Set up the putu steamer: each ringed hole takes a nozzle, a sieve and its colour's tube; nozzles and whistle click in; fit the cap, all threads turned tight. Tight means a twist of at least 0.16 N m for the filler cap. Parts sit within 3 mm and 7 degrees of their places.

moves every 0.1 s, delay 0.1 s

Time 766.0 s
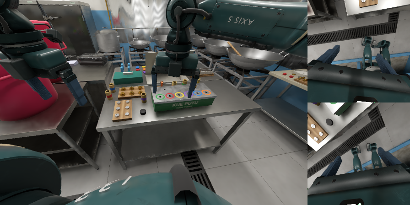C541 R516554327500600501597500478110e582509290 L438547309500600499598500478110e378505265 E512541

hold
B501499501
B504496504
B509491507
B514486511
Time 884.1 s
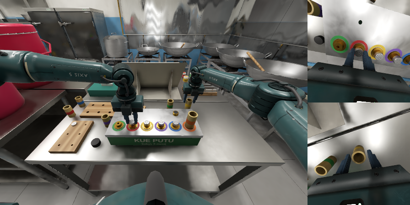C538 R558604386501599512600500491050e582543308 L477589328500600500600500499025e408517302 E501538

L500503500
R500500500
hold
R500500500500500500460
R500500500500500500460
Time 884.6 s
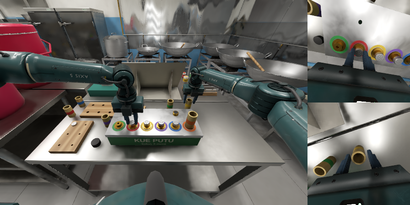C538 R558604386501599512600500491050e583543309 L477589328500600500600500499025e408517302 E501538

R500500501500500500460
R500500501500500500462
hold
hold
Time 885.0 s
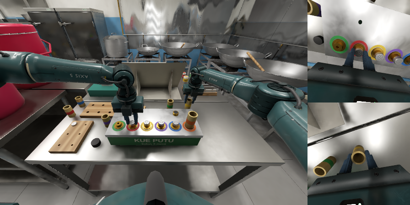C538 R558604386501599512600500491037e582543309 L477589328500600500600500499025e408517302 E501538

hold
hold
L500502500500500500517
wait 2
L500499500
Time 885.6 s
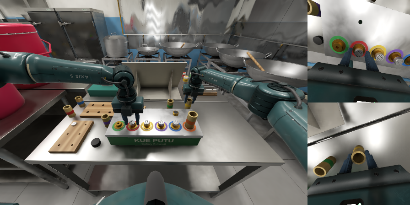C538 R558604386501599512600500491037e582543308 L477590328500600500600500499042e408518302 E501538

R500495500 L500494500
R499485499 L499485500
R495472496 L490479501
R489463491 L475479505500498500500
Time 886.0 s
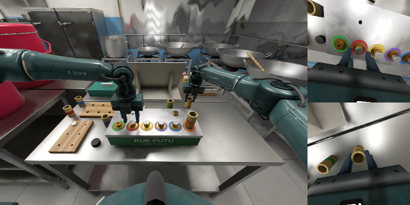C538 R558599386501599512600500491037e583541308 L476586328500600500600500498042e408516301 E501538

R481461484 L461486508500497500503e473497481
R473466476 L453497509500497500500e469502478
R466472470 L450505509500498500500
R463477468 L450510510500498501500
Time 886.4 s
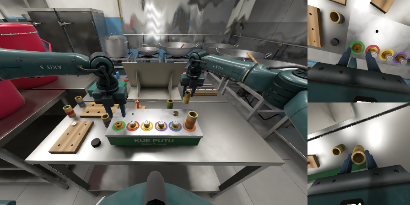C538 R546582376501599513600500491037e587531306 L456582332501600500600499502045e393517291 E501538

R462481467 L451512510500497501500
R461483466 L451514510500497501500
R459485465 L450515510500497500500e480512480
R459487464 L451516510500497500500e483510481
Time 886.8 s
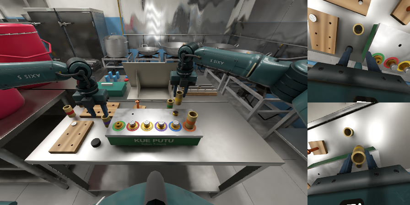C538 R529575361501599512600500491037e586526306 L435588336500600500600500507045e383523282 E501538

R460488465 L452516510500497500500
R459488465 L452516510500497500500
R460490465 L452516510
R460492465 L452516510501498501500
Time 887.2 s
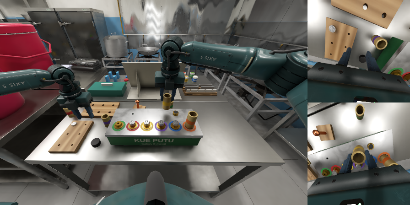C538 R511570345501599512600500491037e579522307 L413595341501600500599499510045e377529276 E501538

R461495466500500500500 L454516510501497501500
R462497468e474491503 L456515509500497500500
R469502473e477493502 L464514507500497500500
R479507481 L476513505
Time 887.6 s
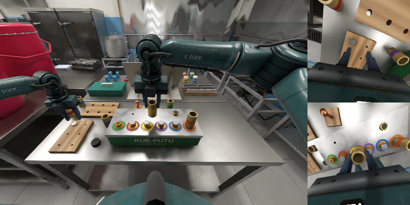C538 R496569331502599512600500491037e568519308 L395601344501600500599499515045e375532273 E501538

R489507490 L486509503500499501500
R496504497 L495504502
R499501499
hold
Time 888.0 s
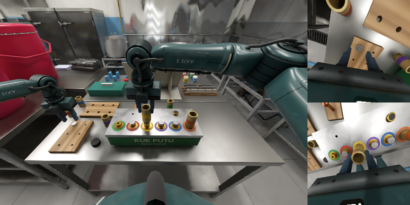C538 R493571329501599512600500491037e566519309 L391604345500600500599500516045e375533273 E501538

hold
L500499500
hold
hold
hold
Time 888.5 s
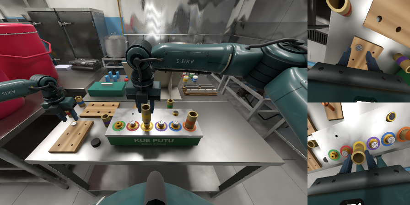C538 R492571329501599512600500491037e566519309 L391604345500600500599500516045e375533273 E501538

R500506500 L500505500
R500512499 L500511500
R500513499500497500500 L500515500e502500504
R500510499500494500500 L500514501500500500492
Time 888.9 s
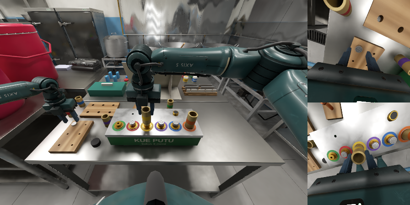C538 R492574328501599512600500492037e566520309 L391607345500600500599500516045e375534274 E501538

R500507500500489500500 L500511501
R500505500500484500500 L500510500
R500504500500482500500 L499506499
R500507500500481500500 L500503500500499500463
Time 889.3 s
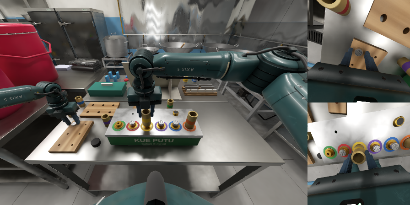C538 R492576328499599512599500511037e567522310 L391612345500600500599500516037e376534275 E501538

R501510500500482500500
R501514500499484500500 L500501501
R501514501499490499500
hold
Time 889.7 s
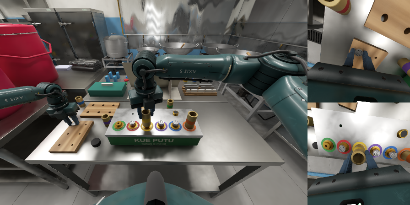C538 R492577329496599512594500535037e569524310 L391612345500600500599500516025e376535276 E501538

hold
R501506501499506500500
R500491500500513500500
R500489500500515500500
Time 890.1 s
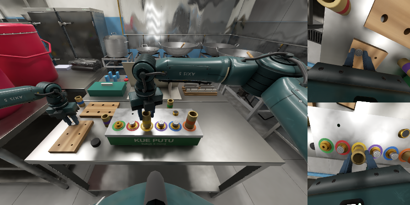C538 R492578328497599512596500527037e568525310 L391612345500600500599500516025e376535275 E501538

R500489500500515500500
R500489500500515500500
R499489500500515500500
R500489500500515500500
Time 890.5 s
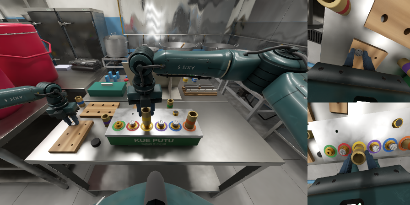C538 R492573328500599512600500504037e567521309 L391612345500600500599500516025e376535275 E501538

R500490500500514500500
R500494500500508500500
hold
hold
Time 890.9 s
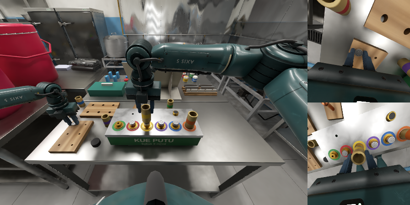C538 R492570328501599512600500491037e566520309 L391612345500600500599500516025e376535275 E501538

R500507501
R499514501500501500500
R499514500500503500500
R500511500500506500500
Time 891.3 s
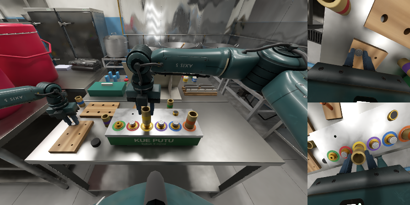C538 R492575329501599512599500489037e566522310 L391612345500600500599500516025e376535275 E501538

R500507500500511500500
R500505500500516500500
R500504500500518500500e497495499
R500504500500518500500e497495499
